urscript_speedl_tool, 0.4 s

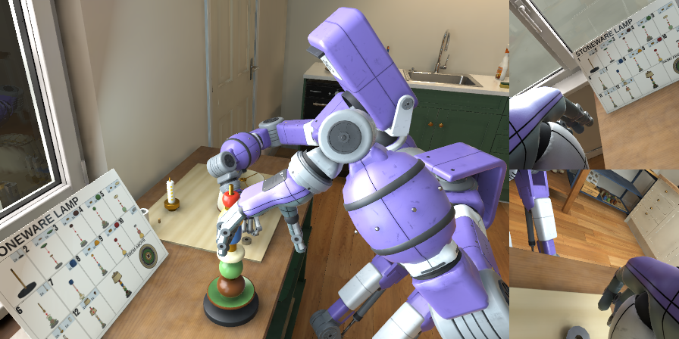R -7 672 941, 1 100 0, 64 0 -77, 27, tips 16 18 106, 16 76 108, 6 44 74, -10 40 66. L 24 360 475, 0 100 0, 100 0 -9, 96, tips 15 12 123, 21 -106 124, 4 -106 125, -13 -107 122. Base. Camera 722, 1 44 90, 100 -3 0

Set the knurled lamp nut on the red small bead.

speedl(in_tool([0.003, 0.000, 0.006, 0.00, 0.00, -0.02]), a=5) # right
rq_move(184) # right
set_thumb([0.000, 0.000, 0.000]) # right
set_index([0.000, 0.000, 0.000]) # right
set_middle([0.000, 0.000, 0.000]) # right
set_ring([0.000, 0.000, 0.000]) # right
speedl(in_tool([0.000, 0.000, 0.000, 0.00, 0.00, 0.00]), a=5) # left
rq_move(0) # left
set_thumb([0.000, 0.000, 0.000]) # left
set_index([0.000, 0.000, 0.000]) # left
set_middle([0.000, 0.000, 0.000]) # left
set_ring([0.000, 0.000, 0.000]) # left
set_base([0.000, 0.000, 0.000])
